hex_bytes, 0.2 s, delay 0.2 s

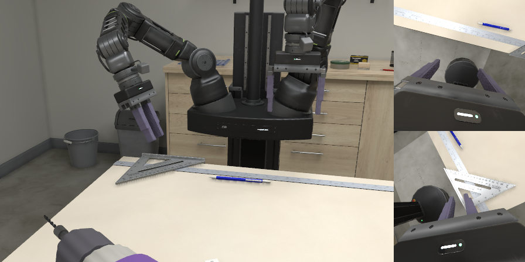R -117 346 1036, 40 90 -16, -48 6 -87, 27. L 252 266 1013, 0 100 0, -97 0 24, 110. Camera 1318, 0 31 95, 100 0 0

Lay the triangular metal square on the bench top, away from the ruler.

7E87FC8438598536CBC02800800800800800800000
